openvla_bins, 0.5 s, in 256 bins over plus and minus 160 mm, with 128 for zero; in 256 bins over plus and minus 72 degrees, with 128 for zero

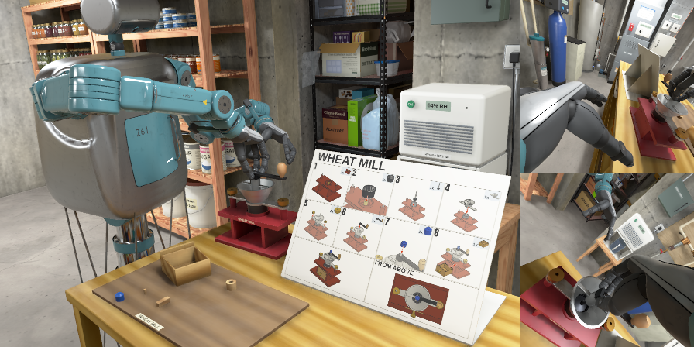R -15 -2 1242, 18 95 25, 62 -31 72, 14, tips 15 33 124, 24 62 125, 6 62 126. L 30 -53 1481, -28 78 -56, -95 -12 30, 96, tips 15 12 123, 21 -106 124, 4 -106 125. Base. Camera 550, -7 -95 -29

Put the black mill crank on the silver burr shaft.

128 128 128 128 128 128 52 125 106 135 130 139 131 128 140 133 128 128 128 128 128 128 255 128 128 128 128 128 128 128 128 128 128 128 128
